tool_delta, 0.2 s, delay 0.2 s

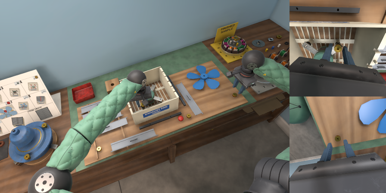R 417 797 582, 0 100 0, -34 0 94, 37. L -104 800 522, 0 100 0, -99 1 -13, 33. Base. Camera 879, -9 81 58, 99 11 0

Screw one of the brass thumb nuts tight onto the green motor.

R500500500500500500500 L500500501499500404498 B500500500
